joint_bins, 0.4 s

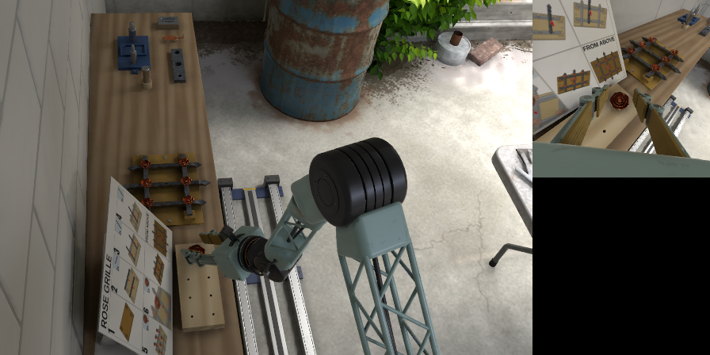R joints -16 44 123 150 36 8, 826 336 817, 57 47 -67, 64 -77 0, 61. Torso joints 31. Base. Camera -32 452 2185, 61 -20 -77, -17 -98 11

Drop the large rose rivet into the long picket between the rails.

128 135 128 133 134 122 89 128 128 128 128
